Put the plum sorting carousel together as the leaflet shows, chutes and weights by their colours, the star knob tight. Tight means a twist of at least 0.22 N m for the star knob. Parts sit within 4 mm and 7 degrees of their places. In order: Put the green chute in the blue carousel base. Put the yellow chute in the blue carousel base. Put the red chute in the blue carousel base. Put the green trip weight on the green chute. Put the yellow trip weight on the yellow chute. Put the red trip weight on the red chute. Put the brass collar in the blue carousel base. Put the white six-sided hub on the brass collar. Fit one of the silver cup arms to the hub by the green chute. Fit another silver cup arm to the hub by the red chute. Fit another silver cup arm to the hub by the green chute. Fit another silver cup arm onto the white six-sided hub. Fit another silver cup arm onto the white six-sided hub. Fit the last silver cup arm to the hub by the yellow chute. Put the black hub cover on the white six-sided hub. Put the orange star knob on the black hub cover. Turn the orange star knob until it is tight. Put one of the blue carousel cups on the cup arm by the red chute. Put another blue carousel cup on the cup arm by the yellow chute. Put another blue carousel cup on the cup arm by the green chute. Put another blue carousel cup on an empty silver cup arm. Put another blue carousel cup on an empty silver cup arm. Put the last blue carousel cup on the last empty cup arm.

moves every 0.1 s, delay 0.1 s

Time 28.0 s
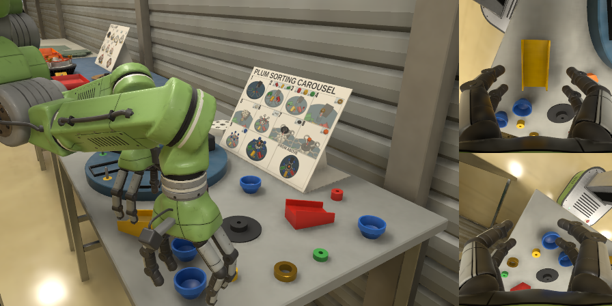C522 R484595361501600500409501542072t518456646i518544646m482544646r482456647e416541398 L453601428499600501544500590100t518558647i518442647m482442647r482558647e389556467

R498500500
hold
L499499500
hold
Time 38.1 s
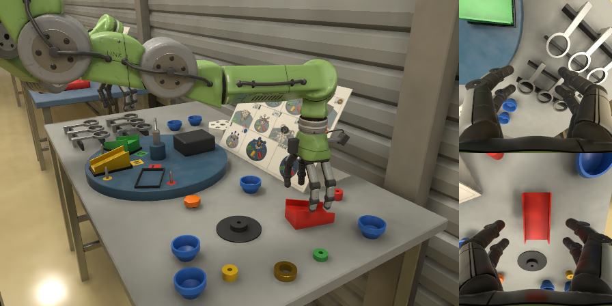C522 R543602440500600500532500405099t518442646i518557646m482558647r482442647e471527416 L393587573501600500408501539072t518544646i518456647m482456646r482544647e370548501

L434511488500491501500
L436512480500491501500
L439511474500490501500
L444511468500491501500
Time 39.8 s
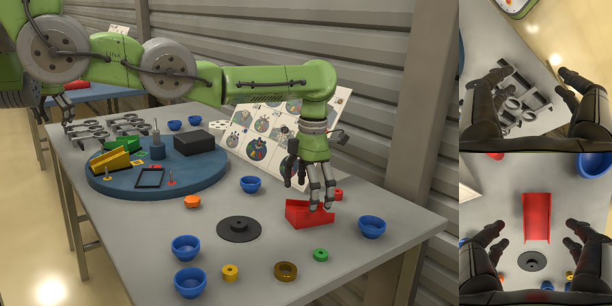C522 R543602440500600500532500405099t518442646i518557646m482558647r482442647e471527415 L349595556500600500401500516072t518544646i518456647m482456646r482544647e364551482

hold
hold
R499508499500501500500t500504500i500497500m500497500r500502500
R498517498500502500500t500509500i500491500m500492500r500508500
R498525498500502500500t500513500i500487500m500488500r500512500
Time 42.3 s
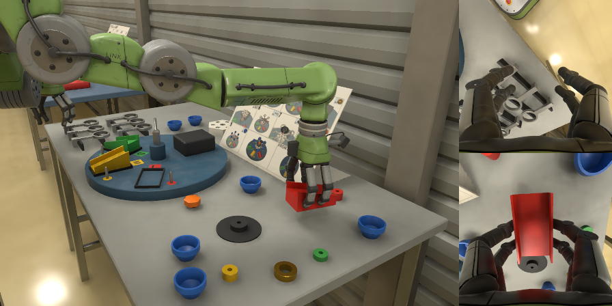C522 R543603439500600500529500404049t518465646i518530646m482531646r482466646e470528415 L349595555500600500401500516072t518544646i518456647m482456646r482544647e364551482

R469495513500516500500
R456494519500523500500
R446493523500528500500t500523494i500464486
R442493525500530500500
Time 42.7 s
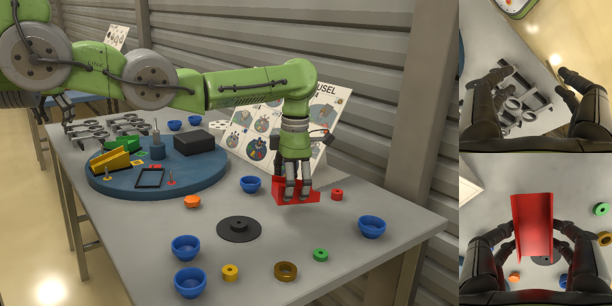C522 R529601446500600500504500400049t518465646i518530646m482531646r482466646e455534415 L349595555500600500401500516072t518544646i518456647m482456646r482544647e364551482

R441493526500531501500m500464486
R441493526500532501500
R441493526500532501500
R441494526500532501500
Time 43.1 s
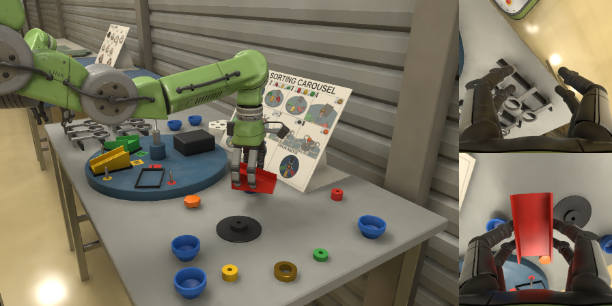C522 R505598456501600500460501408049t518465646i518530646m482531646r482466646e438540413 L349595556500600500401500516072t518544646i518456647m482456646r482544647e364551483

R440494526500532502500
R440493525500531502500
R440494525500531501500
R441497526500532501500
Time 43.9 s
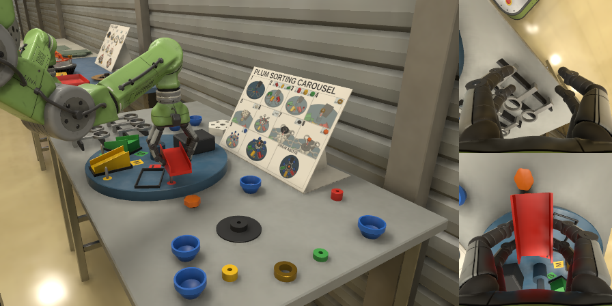C522 R456595478501600499403501474049t518465646i518530646m482531646r482466646e422546409 L349595556500600500401500516072t518544646i518456647m482456646r482544647e364551483

R468513514500517501500
R482514507500509501500
R493509503501504501500
R498503500
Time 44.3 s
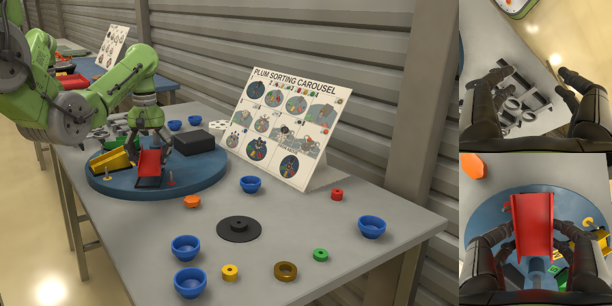C522 R444600483500600499400500495049t518465646i518530646m482531646r482466646e421549410 L349595556500600500401500516072t518544646i518456647m482456646r482544647e364551483

hold
hold
hold
hold
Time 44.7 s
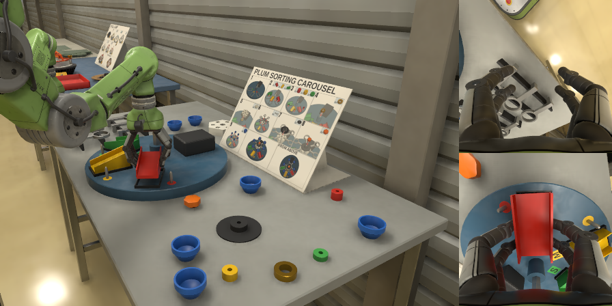C522 R444600483500600500400500496049t518465646i518530646m482531646r482466646e421549410 L349595556500600500401500516072t518544646i518456647m482456646r482544647e364551483

hold
R499502500500502500500
R499506501500503500500
R499510500
R500512499500501500500
R500512499
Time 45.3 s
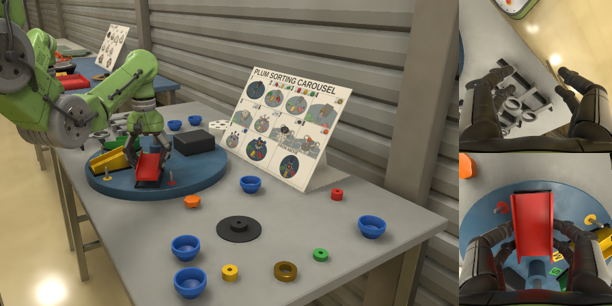C522 R444603484500600500400500499049t518465646i518530646m482531646r482466646e421550411 L349595556500600500401500516072t518544646i518456647m482456646r482544647e364551483

R500509499
R500505499
hold
hold
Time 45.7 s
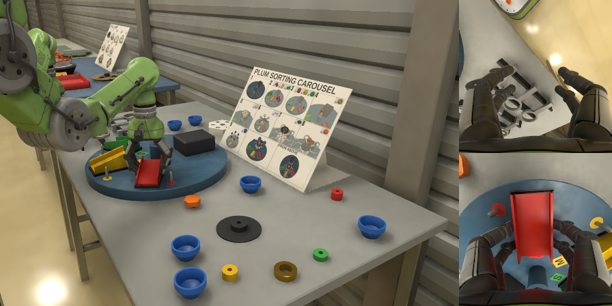C522 R444607484500600500400500499049t518465646i518530646m482531646r482466646e421551410 L349595556500600500401500516072t518544646i518456647m482456646r482544647e364551483

Rt500518496i500472491m500472491r500531490
R499499499t500506499i500490498m500490498r500511498
Rt500499500i500501500m500501500r500500501
R500499499t500499500i500501500m500501500r500499500
Rt500499500i500501500m500501500r500499500
Rt500498500i500501500m500501500r500498500
Rt500495500i500507500m500507500r500495500
Rt500492500i500513500m500512500r500492500
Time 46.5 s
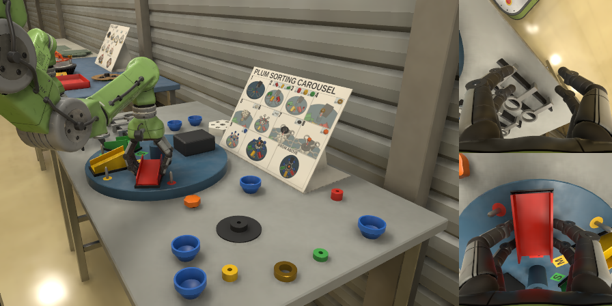C522 R444606484500600500400500499056t518461646i518533646m482534646r482463647e421551410 L349595556500600500401500516072t518544646i518456647m482456646r482544647e364551483

Rt500495500i500510500m500509500r500494499
Rr500497499
R500496499r500499500
R500488499
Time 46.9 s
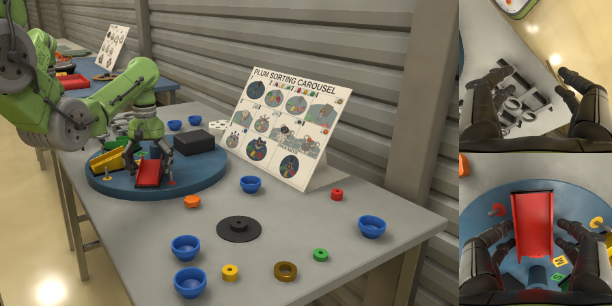C522 R444606484500600500400500499072t518456646i518544646m482544646r482456646e421551410 L349595556500600500401500516072t518544646i518456647m482456646r482544647e364551483

R501478497
R504470495
R513471488500502500500
R527482478500504500500
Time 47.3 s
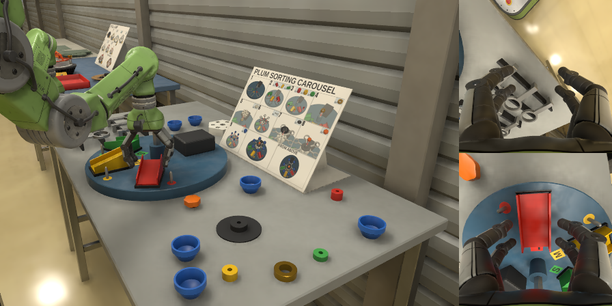C522 R445597483500600500400500499072t518456646i518544646m482544646r482456647e421548410 L349595556500600500401500516072t518544646i518456647m482456646r482544647e364551483

R540495468499506500500e502494487
R548503462499507500500e502496487
R552506459500507500500
R553508458500507499500
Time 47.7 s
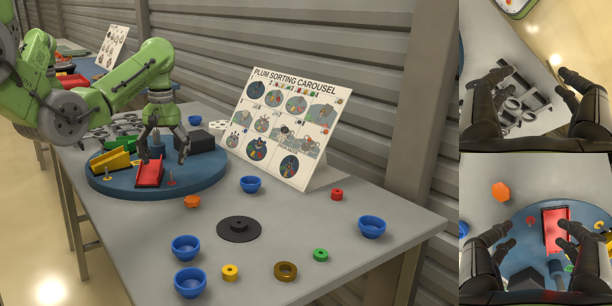C522 R462595470499600500400499508072t518456646i518544646m482544646r482456647e422546405 L349595555500600500401500517072t518544646i518456647m482456646r482544647e365551482

R553507458499508499500
R553507458499508499500
R554507457499508499500
R554508458499508499500
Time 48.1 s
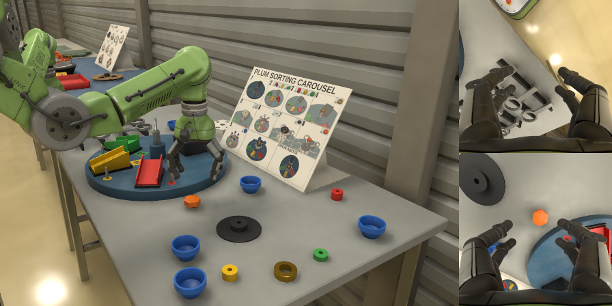C522 R484598453499600501402499519072t518456646i518544646m482544646r482456647e427546404 L349595556500600500401500516072t518544646i518456647m482456646r482544647e365551482

R554508458499508499500
R554507458499507499500
R553507458500507499500
R553507458500508499500
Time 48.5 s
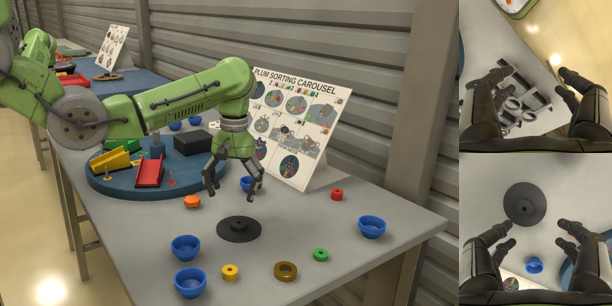C522 R506601436499600500404499529072t518456646i518544646m482544646r482456647e438546406 L349595556500600500401500516072t518544646i518456647m482456646r482544647e365551482

R553507458499508498500
R553506458499508498500
R552506459499507499500
R550506460500507499500
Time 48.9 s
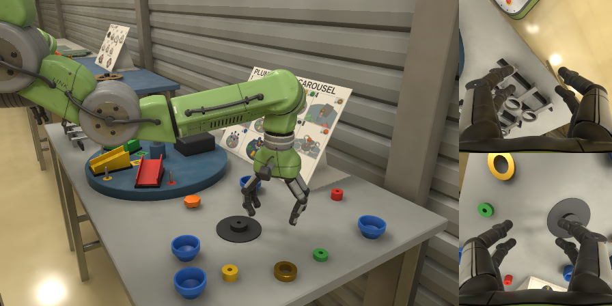C522 R528604419499600500408499540072t518456646i518544646m482544646r482456647e456542404 L349595555500600500401500516072t518544646i518456647m482456646r482544647e365551482

R543505466500506498500
R530503476500505498500
R517501486
R506499494499501499500
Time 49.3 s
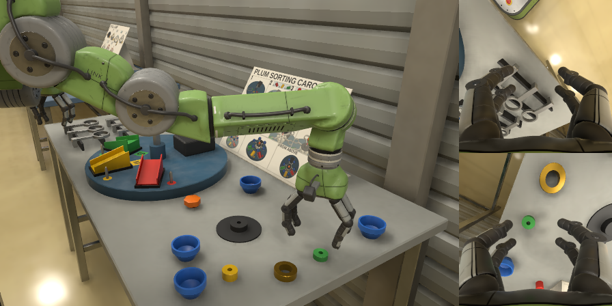C522 R544606407499600501411499547072t518456646i518544646m482544646r482456647e468537401 L350595555500600500401500516072t518544646i518456647m482456646r482544647e365551482

hold
R499499501
hold
hold
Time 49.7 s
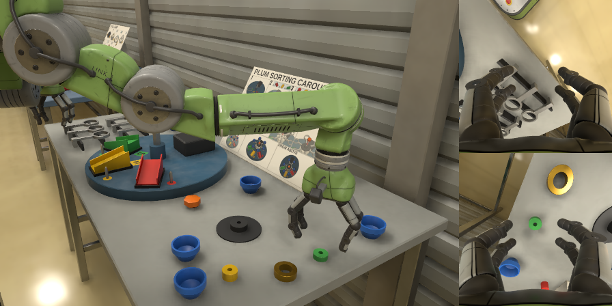C522 R545606406500600500412500547072t518456646i518544646m482544646r482456647e468537401 L349595555500600500401500516072t518544646i518456647m482456646r482544647e365551482

hold
hold
R499507499t500503500i500497500m500497500r500502500
R500515499t500508500i500492500m500492500r500508500
R499522500t500512500i500488500m500488500r500512500
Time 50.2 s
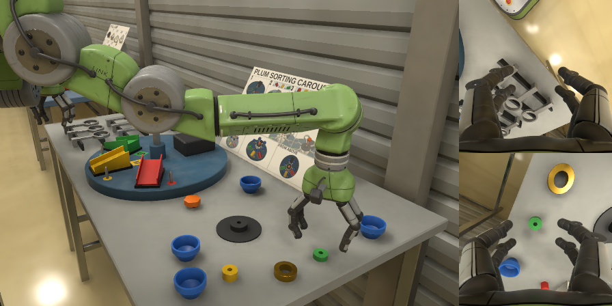C522 R545608406499600500412500547070t518457646i518543646m482543646r482457647e469537401 L349595555500600500401500516072t518544646i518456647m482456646r482544647e365551482

R500523500t500512500i500488500m500488500r500512500
R499518500t500511500i500488500m500488500r500512500
R500509499t500511500i500488500m500489500r500512500
Rt500511500i500489500m500489500r500512500
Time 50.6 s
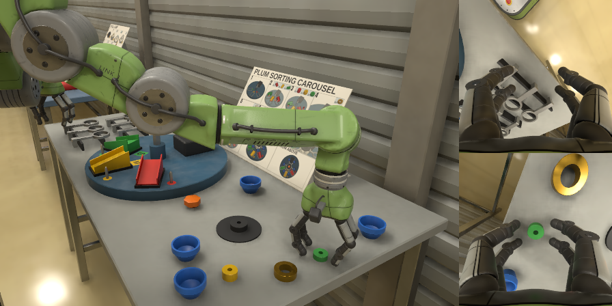C522 R545617406499600500412499547041t518472646i518529646m482529646r482471647e470538401 L349595555500600500401500516072t518544646i518456647m482456646r482544647e365551482

Rt500511500i500489500m500489500r500512500
Rt500511500i500489500m500489500r500512500
Rt500502500i500498500m500498500r500502500
Rt500504499i500494498m500494498r500507498
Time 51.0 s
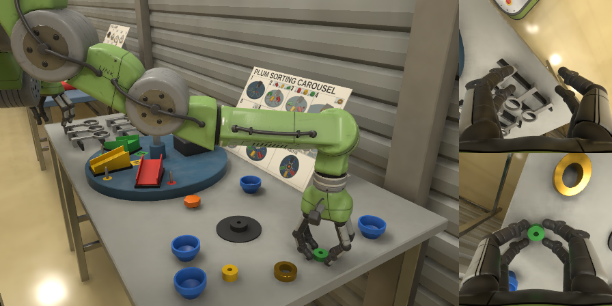C522 R545617406500600500412500547015t518485646i518516646m482516646r482484647e470538401 L349595555500600500401500516072t518544646i518456647m482456646r482544647e365551482

Rt500507497i500489496m500489496r500512496
Rt500509497i500486495m500486495r500514495
R499498500m500490497
R499494500t500505499
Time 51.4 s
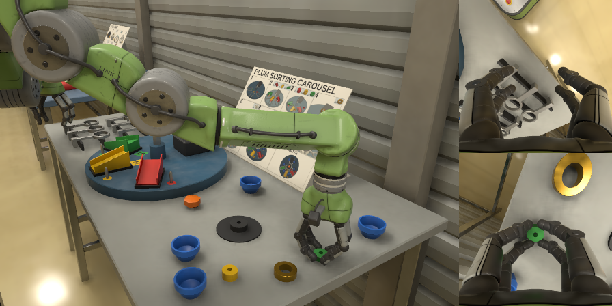C522 R545617406500600500412500547003t519490644i518509644m482509644r482491644e470538401 L349595555500600500401500516072t518544646i518456647m482456646r482544647e365551482

R499489500i500494498
R499482500
R499477500t500504498
R500476500i500493497
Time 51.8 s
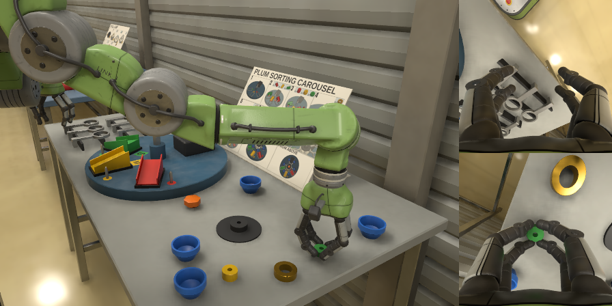C522 R545612406500600500412500547002t519491645i518509644m482509644r482491644e469538401 L349595555500600500401500516072t518544646i518456647m482456646r482544647e364551482

R499481500
R499489499
R499496499
hold
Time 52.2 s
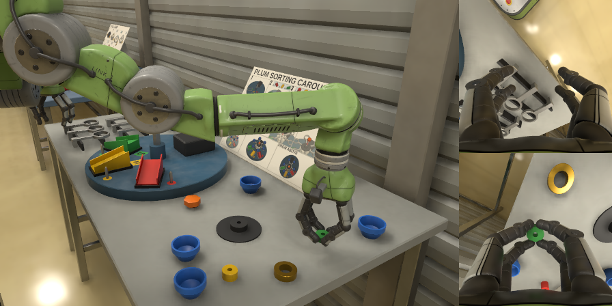C522 R545606406500600500412500547002t519491645i518509644m482509644r482491644e468537401 L349595555500600500401500516072t518544646i518456647m482456646r482544647e365551482

hold
R492498505
R484497512
R470496524
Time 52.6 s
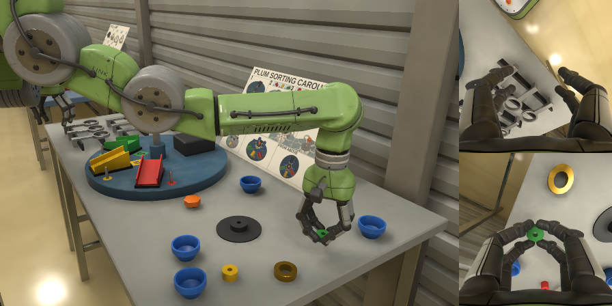C522 R543606407500600500412500547002t519491645i518509644m482509644r482491644e466538402 L349595555500600500401500516072t518544646i518456647m482456646r482544647e365551482

R458494533
R450493539
R447492541
R446493543
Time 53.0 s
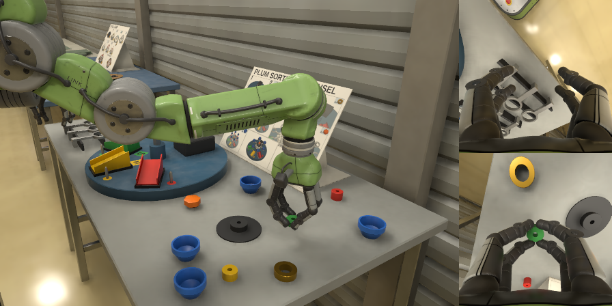C522 R527603421501600500412501547002t519491645i518509644m482509644r482491644e449545405 L349595555500600500401500516072t518544646i518456647m482456646r482544647e365551482

R446493543
R447493542
R447493542
R446493542t499504498
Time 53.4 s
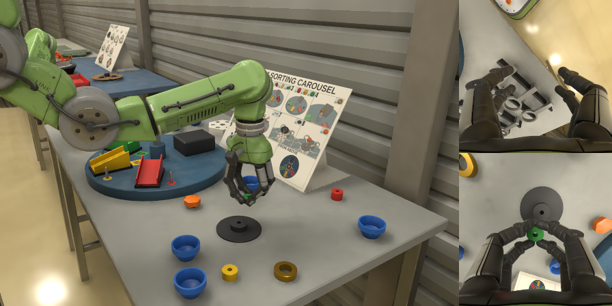C522 R505600439501600499412501547002t519491645i518509644m482509644r482491644e434547406 L349595555500600500401500516072t518544646i518456647m482456646r482544647e365551482

R446493543
R446493543
R446493542
R447493542
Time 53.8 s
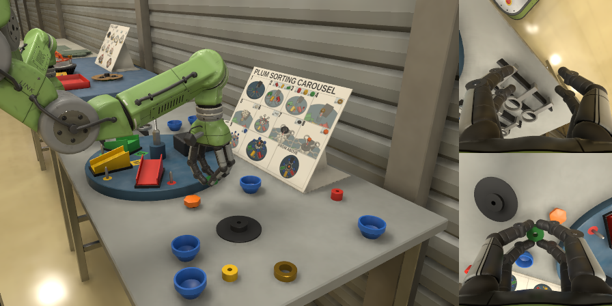C522 R482597456501600499412501547002t518491644i518509644m482509644r482491644e425548406 L349595556500600500401500516072t518544646i518456647m482456646r482544647e365551482

R447493542
R447493543
R446493542
R446495542
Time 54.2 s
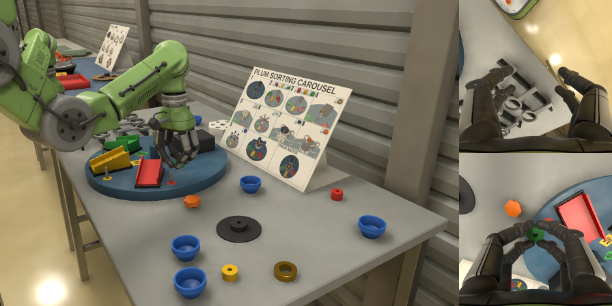C522 R461595474501600499412501547002t518491644i518509644m482509644r482491644e423548409 L349595556500600500401500516072t518544646i518456647m482456646r482544647e365551482

R446497543
R446498543
R446498543
R446499542
